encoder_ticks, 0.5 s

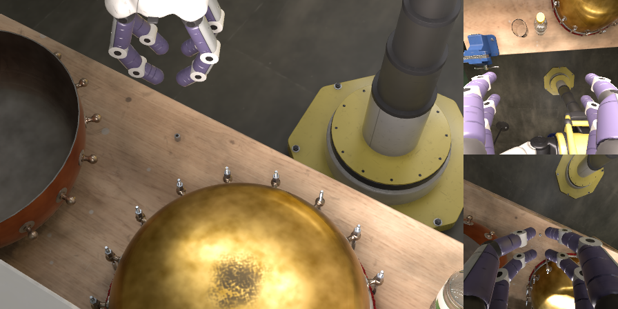R joints 128 32 -111 100 121 -86 -59, 640 -204 184, -1 0 -100, -50 87 0, 20, tips 29 -23 235, 29 22 234, -29 22 234, -29 -22 234. L joints 153 47 -115 104 -45 104 -36, 492 354 400, 0 0 -100, 0 -100 0, 202, tips 29 117 235, 29 -117 235, -29 -117 235, -29 117 235. Torso joints 534. Camera 1131 300 1101, -38 -31 -87, -58 81 -3
3506,2416,779,3189,3429,1071,1373,20,29,-23,235,29,22,234,-29,22,234,-29,-22,234,3791,2578,745,3232,1541,3230,1637,202,29,117,235,29,-117,235,-29,-117,235,-29,117,235,534

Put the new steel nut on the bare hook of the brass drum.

3475,2418,778,3201,3397,1091,1342,20,29,-23,235,29,23,234,-29,23,234,-29,-23,234,3791,2578,745,3232,1542,3230,1637,202,29,117,235,29,-117,235,-29,-117,235,-29,117,235,534
